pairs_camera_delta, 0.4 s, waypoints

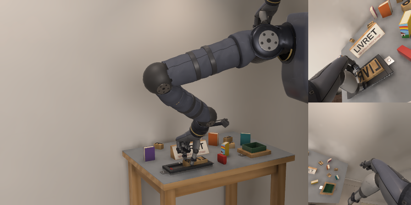R 435 -275 1503, 3 98 20, -15 -19 97, 96, tips 15 -12 123, 21 106 124, 4 106 125, -13 107 122, -28 104 102. L 133 226 1446, -11 99 13, 45 16 -88, 22, tips 16 -21 124, 15 -71 125, 7 -45 63, -10 -43 56, -22 -42 51. Camera 1340, -3 -98 -20

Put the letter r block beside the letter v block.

R: position x=+1 y=+0 z=+0 | L: position x=+1 y=+0 z=+1 rotation rx=+0.0 ry=+0.0 rz=-0.1 grip=+8 thumb thumb_x=+0 thumb_y=+6 thumb_z=+0 index index_x=+1 index_y=-6 index_z=+0 middle middle_x=+0 middle_y=+0 middle_z=+0 ring ring_x=+0 ring_y=+0 ring_z=+0 little little_x=+0 little_y=+0 little_z=+0
